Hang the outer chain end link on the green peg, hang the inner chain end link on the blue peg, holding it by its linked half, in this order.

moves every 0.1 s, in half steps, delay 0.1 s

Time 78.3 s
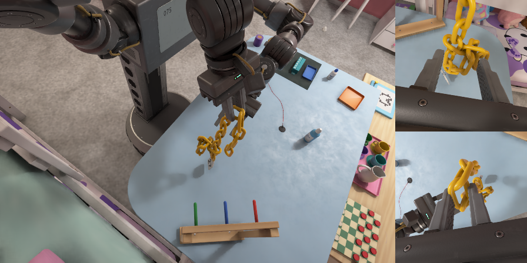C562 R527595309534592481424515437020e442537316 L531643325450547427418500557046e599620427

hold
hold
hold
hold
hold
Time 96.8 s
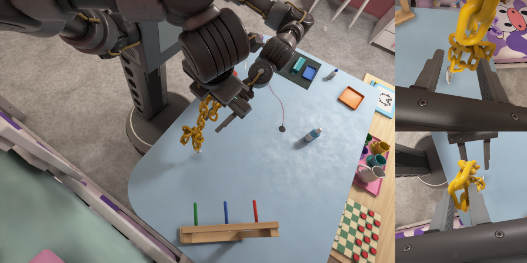C562 R514597325513592537575515436020e438538315 L521646330436553444434500575046e597616423

hold
hold
hold
hold
hold
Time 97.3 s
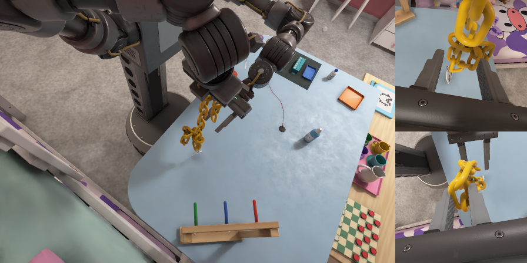C562 R514597325513592537575515436020e438538315 L521646330436553444434500575046e597616423

hold
hold
hold
hold
hold
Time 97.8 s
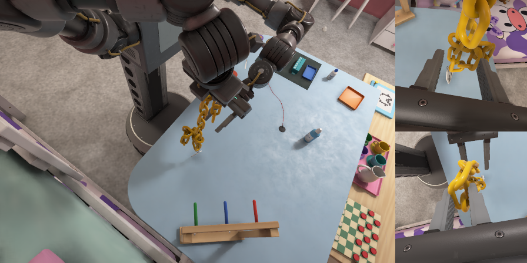C562 R514597325513592537575515436020e438538315 L521646330436553444434500575046e597616423

hold
hold
hold
hold
hold
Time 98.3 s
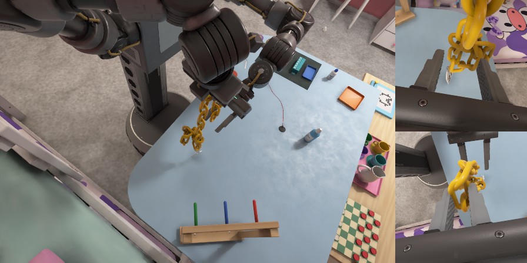C562 R514597325513592537575515436020e438538315 L521646330436553444434500575046e597616423

hold
hold
hold
hold
hold
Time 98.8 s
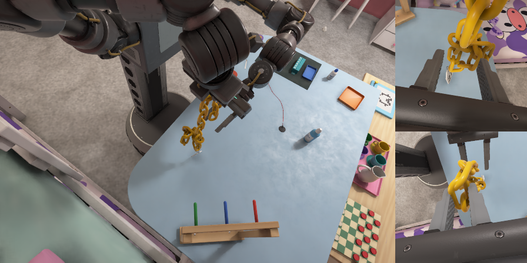C562 R514597325513592537575515436020e438538315 L521646330436553444434500575046e597616423

hold
hold
hold
hold
hold
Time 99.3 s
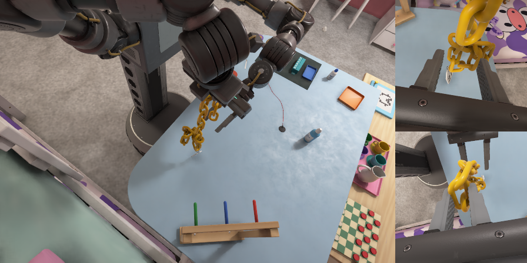C562 R514597325513592537575515436020e438538315 L521646330436553444434500575046e597616423

hold
hold
hold
hold
hold
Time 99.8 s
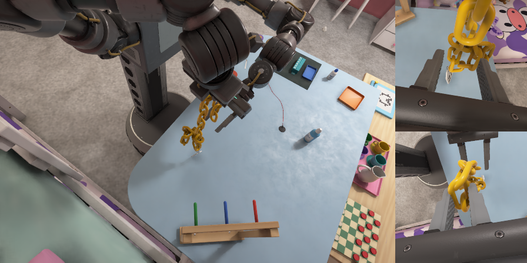C562 R514597325513592537575515436020e438538315 L521646330436553444434500575046e597616423

hold
hold
hold
hold
hold
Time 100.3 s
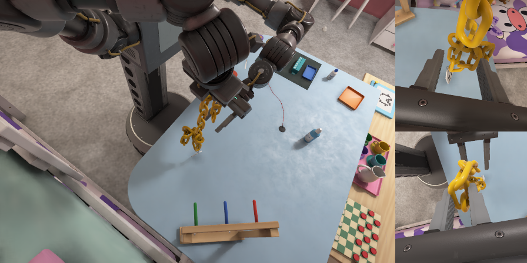C562 R514597325513592537575515436020e438538315 L521646330436553444434500575046e597616423

hold
hold
hold
hold
L508500501509498505500
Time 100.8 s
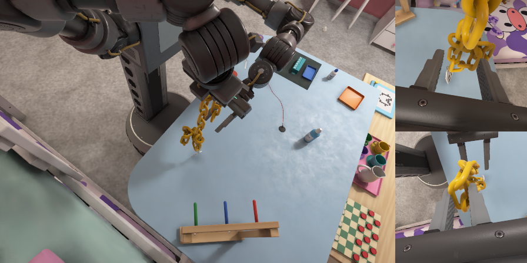C562 R514597325513592537575515436020e438538315 L521646330436553444434500575046e597616423

L516502501518498508500
L527504502527498513500
L532504504532498517500
L534504507536496518500
L530502506537496516500
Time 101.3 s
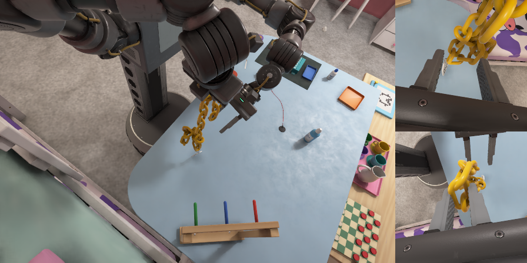C562 R514597325513592537575515436020e438538315 L527647331432556454434479572046e596613422

L525502506537494514500
R499498502 L523502507538494512500
R501498509 L520504509538494512500
R500498519499500497500 L518502508538496512500
R501498528 L515500511539496511500
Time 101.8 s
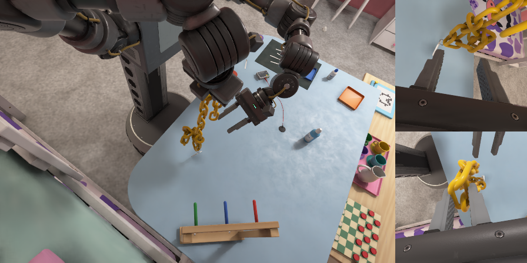C562 R514597326513592536575515436020e437538314 L533648333426560470435449556046e592608416

R502496532499502496500 L513500511540494507500
R501496534499502496500e491512489 L509500511540494507500
R501496536497502495500e491512489 L506500513540494507500
R503496535497502495500 L504500514541494505500
R503496535497502495500 L504498514539496502500e455454464
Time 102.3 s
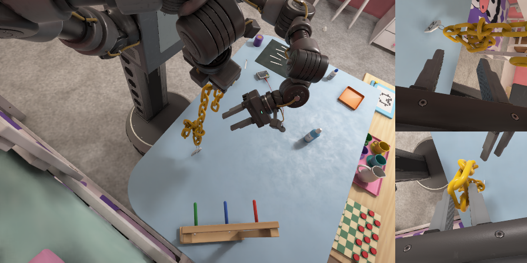C562 R515597334517592534575511434020e435540312 L536648335423562487438428531046e583600408

R503496537499502496500 L499498515539496502500e452456466
R501496536499502496500 L499498516540494500500e453462470
R503496535499502496500 L496500518540494500500e449474469
R503496535497502495500 L496498518540494498500e447476470
R503496537497502495500 L493498516541494497500e454480474
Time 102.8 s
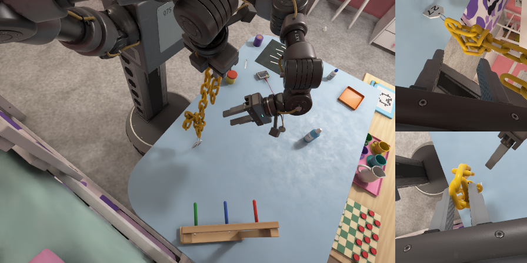C562 R516596343521592533574507433020e434541312 L536647339422562505438422502046e571591400

R503494537497502495500 L492496518541494497500e463482484
R501496536499502496500 L489498520539494496500e472488489
R503496535499502496500 L489498520540496494500e477490488
R503498535499502496500 L487500519540496492500e478492491
R503496535497502495500 L485498520540496492500e476496490
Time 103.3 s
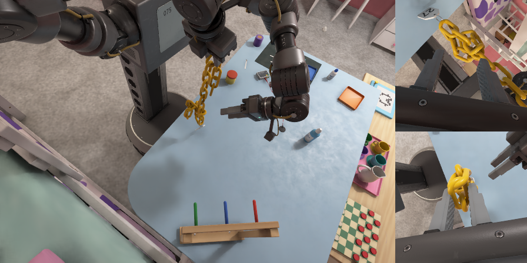C562 R517595352526592530573502431020e434540313 L533647344424560524435429472046e563588397

R503496537497502495500 L485498520539494492500e479498493
R503496537497502495500 L482498522539494490500e482500490
R503496537499502496500 L484498522538496487500e484498491
R503496535499502496500 L482498522538496487500e481498494
R501496534497502495500 L482498522538496485500e485500493
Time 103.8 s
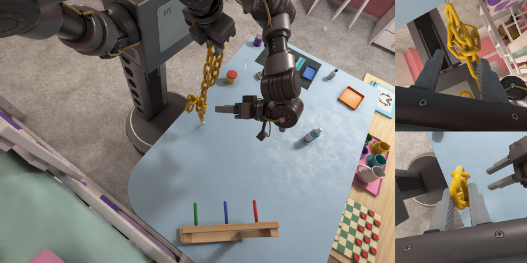C562 R518595361530591528571498430020e436538314 L529646349428556541431450448046e558587395

R501496534497502495500 L480498523537496485500e493500496
R501496530 L480498523537498485500e497502501
R503496522499500497500 L480498523535498482500e503504499
R503498511 L480498523535498482500e505508497
L479498520535498482500e503514499
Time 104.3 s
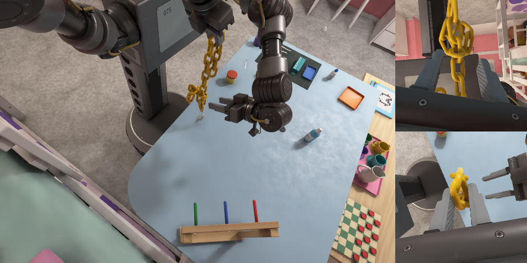C562 R518594368533591526571494429020e437536317 L524646355435551556427479434046e557588394

L482498517530498485500e502514501
L487500515521498488500e501510496
L493500508511498493500e504506499
Le502502501
hold
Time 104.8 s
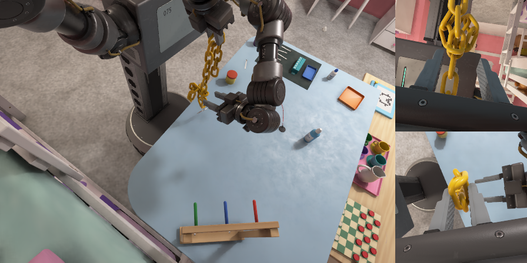C562 R518594368533591526571494429020e437536317 L521646358439546565427500432046e558590394

hold
hold
hold
hold
hold
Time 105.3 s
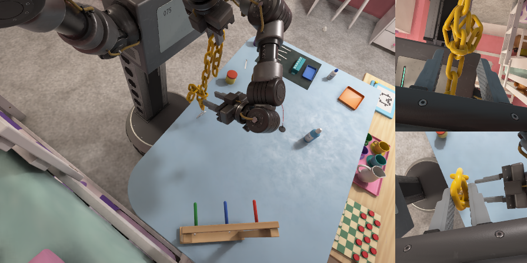C562 R518594368533591526571494429020e437536317 L521646358439546565427500431046e558590394

hold
hold
hold
hold
hold
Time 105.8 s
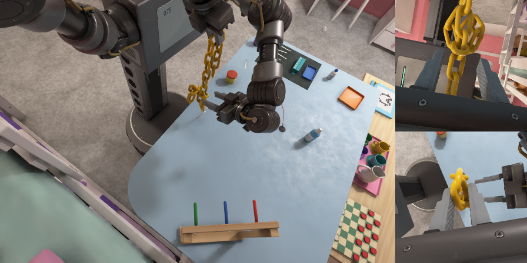C562 R518594368533591526571494429020e437536317 L521646358439546565427500431046e558590394

hold
hold
hold
hold
hold
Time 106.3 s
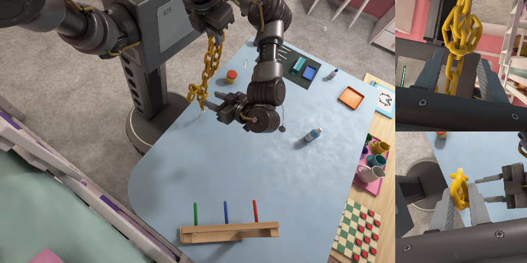C562 R518594368533591526571494429020e437536317 L521646358439546565427500431046e558590394

hold
hold
hold
hold
hold
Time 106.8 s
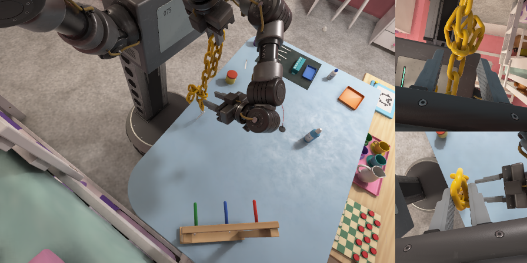C562 R518594368533591526571494429020e437536317 L521646358439546565427500431046e558590394

hold
hold
hold
hold
hold
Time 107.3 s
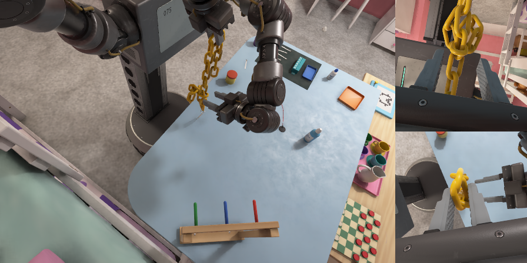C562 R518594368533591526571494429020e437536317 L521646358439546565427500431046e558590394

hold
hold
hold
hold
hold
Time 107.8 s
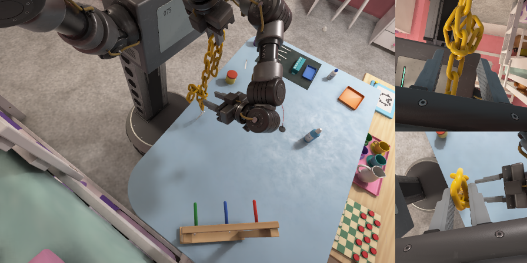C562 R518594368533591526571494429020e437536317 L521646358439546565427500431046e558590394

hold
hold
hold
hold
hold
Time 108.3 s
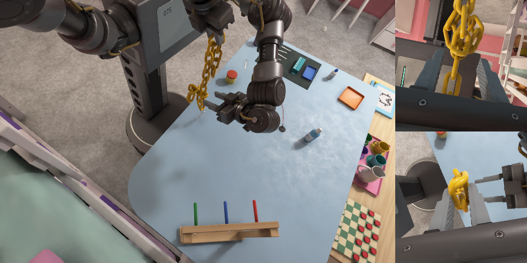C562 R518594368533591526571494429020e437536317 L521646358439546565427500431046e558590394

hold
hold
hold
hold
hold
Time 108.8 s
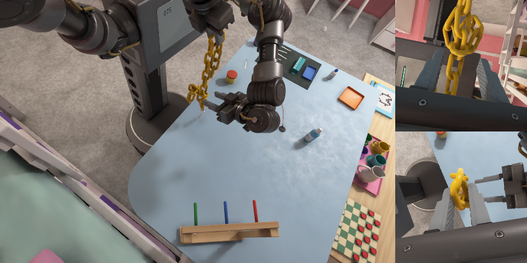C562 R518594368533591526571494429020e437536317 L521646358439546565427500431046e558590394

hold
hold
hold
hold
hold
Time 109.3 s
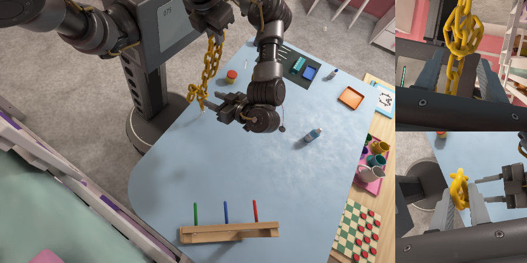C562 R518594368533591526571494429020e437536317 L521646358439546565427500431046e558590394

hold
hold
hold
hold
hold
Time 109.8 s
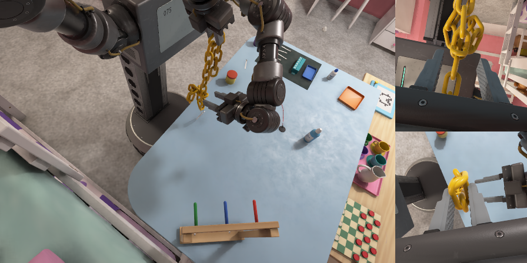C562 R518594368533591526571494429020e437536317 L521646358439546565427500431046e558590394

hold
hold
hold
hold
hold
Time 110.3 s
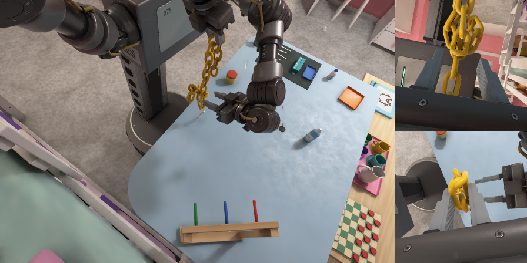C562 R518594368533591526571494429020e437536317 L521646358439546565427500431046e558590394

hold
hold
hold
hold
hold
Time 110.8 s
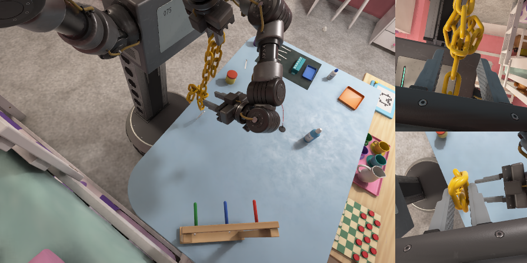C562 R518594368533591526571494429020e437536317 L521646358439546565427500431046e558590394

hold
hold
hold
hold
hold
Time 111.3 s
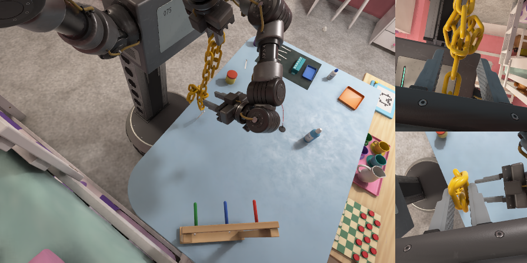C562 R518594368533591526571494429020e437536317 L521646358439546565427500431046e558590394

hold
hold
hold
hold
hold
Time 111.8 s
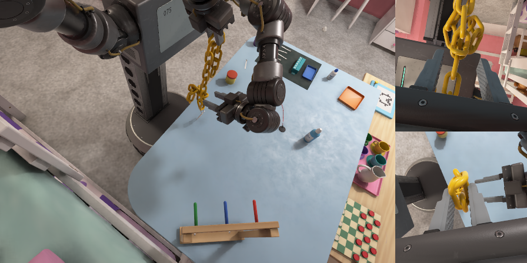C562 R518594368533591526571494429020e437536317 L521646358439546565427500431046e558590394

hold
hold
hold
hold
hold
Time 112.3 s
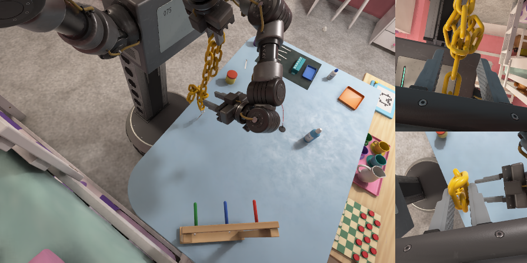C562 R518594368533591526571494429020e437536317 L521646358439546565427500431046e558590394

hold
hold
hold
hold
hold
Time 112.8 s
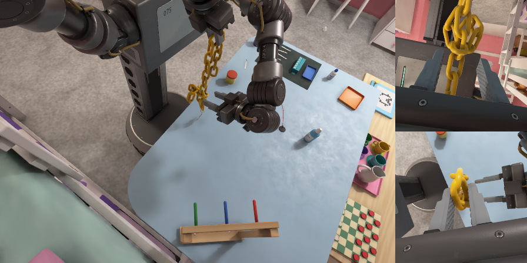C562 R518594368533591526571494429020e437536317 L521646358439546565427500431046e558590394

hold
hold
hold
hold
hold
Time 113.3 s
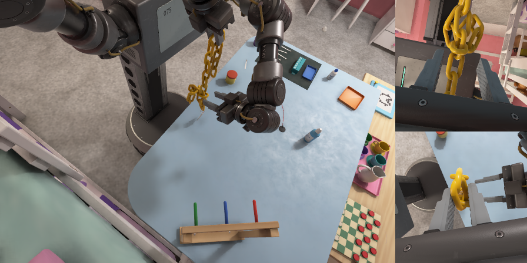C562 R518594368533591526571494429020e437536317 L521646358439546565427500431046e558590394

hold
hold
hold
hold
hold
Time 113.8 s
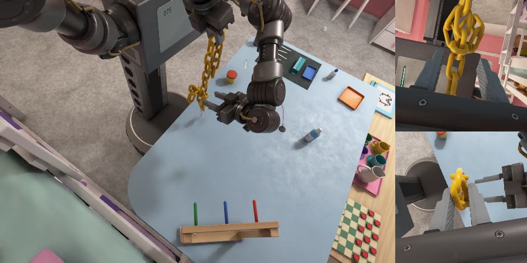C562 R518594368533591526571494429020e437536317 L521646358439546565427500431046e558590394

hold
L499500504496500499500
L495502509489498494500
L494502513484498491500
L493502515480496489497
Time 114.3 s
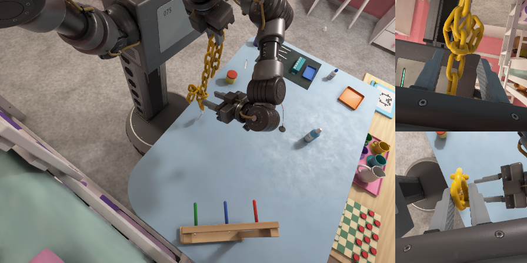C562 R518594368533591526571495429020e437536317 L520646359440550562428498431046e559585396

L491504514478496489500
L491508514478496489500
L489510515486498491500
L486512517493498496500
L484516516
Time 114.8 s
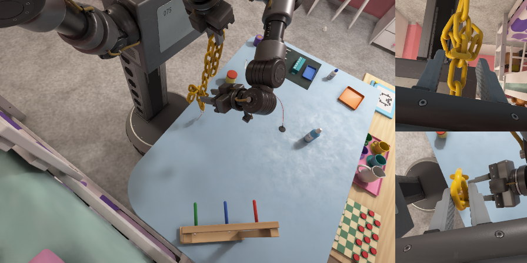C562 R518594368533591526571494429020e437536317 L518648363443564552429494430043e562574401

L485518514
L486516512
L489510509
L494506506
hold
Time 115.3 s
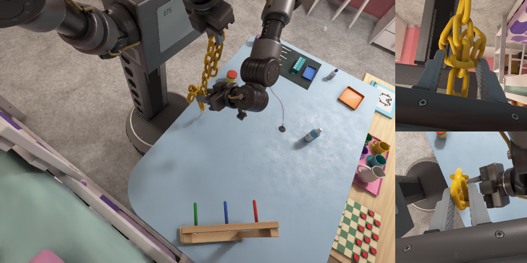C562 R518594368533591526571495429020e437536317 L515651366443564551429494430043e562574401

hold
L500500500500500500460
L500500500500500500460
L500500500500500500460
L500498500500500500467
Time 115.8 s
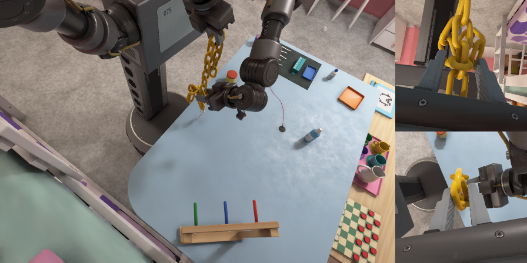C562 R518594368533591526571494429020e437536317 L515652366443564551429494429029e562574401

hold
hold
hold
hold
hold
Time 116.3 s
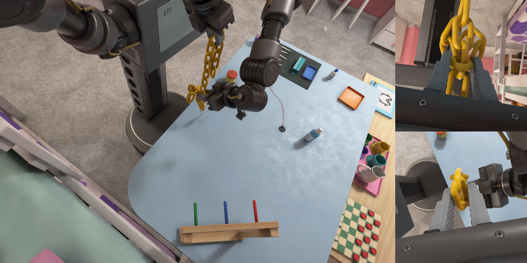C562 R518594368533591526571494429020e437536317 L515651366443564551429494429028e562574401

hold
hold
hold
hold
hold
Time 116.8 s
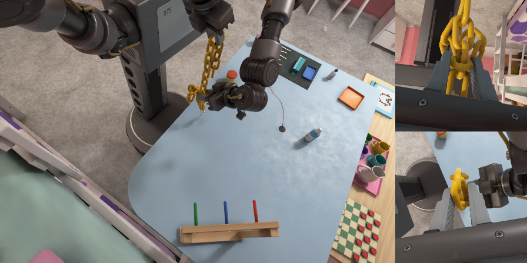C562 R518594368533591526571494429020e437536317 L515651366443564551429494429028e562574401

hold
hold
hold
hold
hold
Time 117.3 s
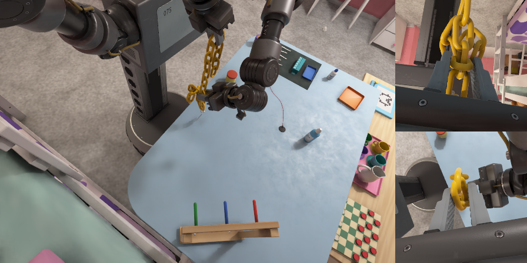C562 R518594368533591526571494429020e437536317 L515651366443564551429494429028e562574401

hold
hold
hold
hold
hold
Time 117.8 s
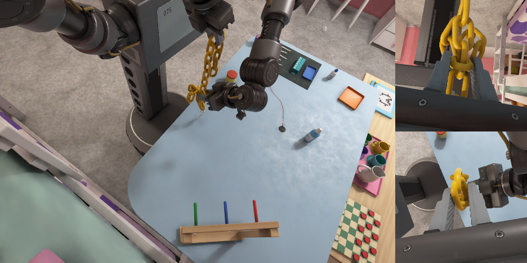C562 R518594368533591526571494429020e437536317 L515651366443564551429494429028e562574401

hold
hold
hold
hold
hold
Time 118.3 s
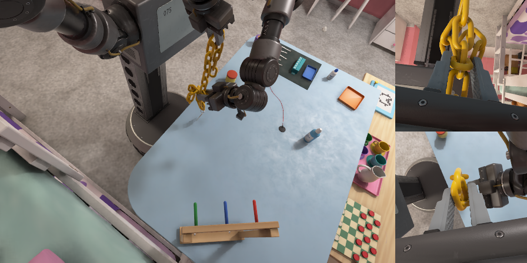C562 R518594368533591526571494429020e437536317 L515651366443564551429494429028e562574401

hold
hold
hold
hold
hold
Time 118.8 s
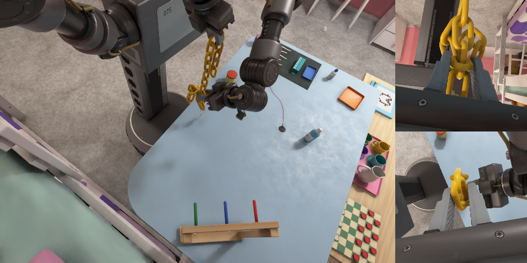C562 R518594368533591526571494429020e437536317 L515651366443564551429494429028e562574401

hold
hold
hold
hold
hold
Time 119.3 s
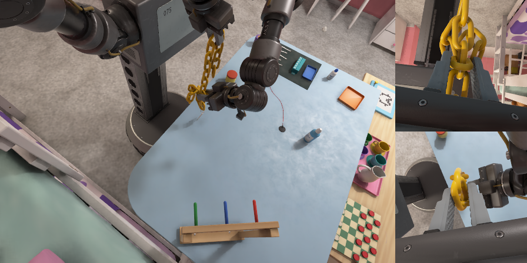C562 R518594368533591526571494429020e437536317 L515651366443564551429494429028e562574401

hold
hold
hold
hold
hold
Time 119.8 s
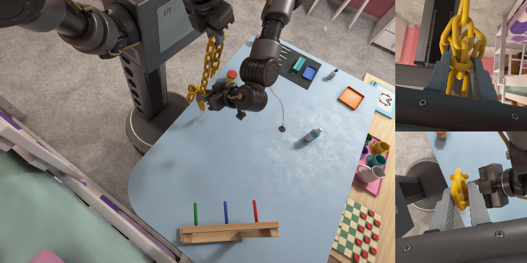C562 R518594368533591526571494429020e437536317 L515651366443564551429494429028e562574401

hold
hold
hold
hold
hold
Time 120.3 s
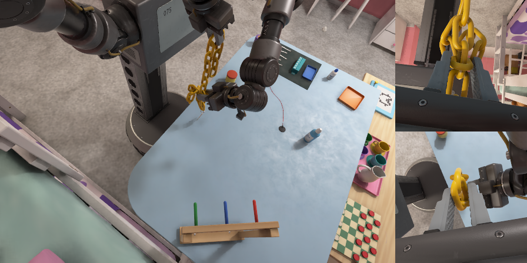C562 R518594368533591526571494429020e437536317 L515651366443564551429494429028e562574401

hold
hold
hold
hold
hold
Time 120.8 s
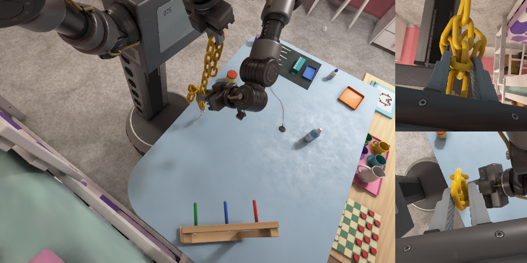C562 R518594368533591526571494429020e437536317 L515651366443564551429494429028e562574401

hold
hold
hold
hold
hold
